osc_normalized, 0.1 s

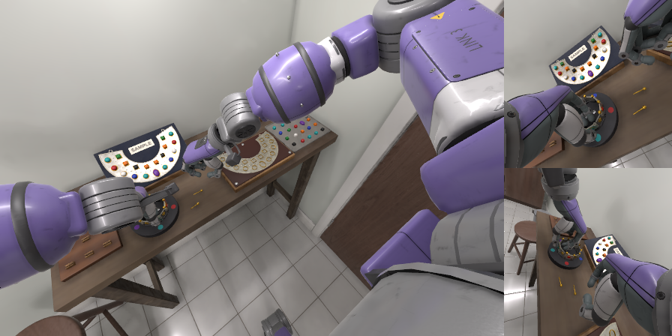R 478 -109 77, 0 0 -100, 65 76 0, 6, tips 17 32 106, 18 62 108, 6 43 74, -10 40 66. L 459 51 43, -11 0 -99, -99 -10 11, 14, tips 15 -32 124, 23 -61 125, 6 -62 125, -10 -40 65. Base. Head -34 52. Camera 148 -42 509, 51 -34 -79, -56 -83 0

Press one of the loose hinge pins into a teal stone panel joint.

[0.000, 0.000, 0.000, 0.000, 0.000, 0.000, 0.87, 0.000, 0.000, 0.000, 0.000, 0.000, 0.000, 0.000, 0.000, 0.000, 0.000, 0.000, 0.000, 0.000, 0.000, 0.056, 0.000, 0.000, 0.000, 0.70, 0.000, 0.000, 0.000, 0.000, 0.000, 0.000, 0.000, 0.000, 0.000, 0.000, 0.000, 0.000, 0.000, 0.000, 0.000, 0.000, 0.000]
